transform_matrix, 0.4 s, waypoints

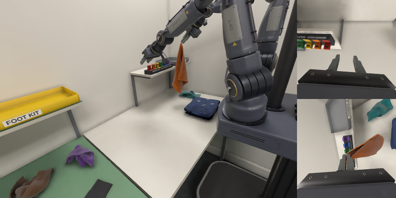R 515 -141 523, 70 -5 -71, -71 6 -71, 2. L 619 153 430, 81 -10 -57, 13 99 0, 43. Base. Camera -5 784 563, 65 -65 -41, -73 -67 -9
right matrix: -0.078 -0.707 0.703 0.515 -0.997 0.059 -0.052 -0.141 -0.004 -0.705 -0.709 0.523; gripper: 0.002
left matrix: -0.569 0.127 0.812 0.619 0.073 0.992 -0.104 0.153 -0.819 0.000 -0.574 0.430; gripper: 0.043
base: 0.000 0.000 0.000

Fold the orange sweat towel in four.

right matrix: -0.078 -0.706 0.704 0.515 -0.997 0.059 -0.052 -0.141 -0.004 -0.706 -0.708 0.523; gripper: 0.004
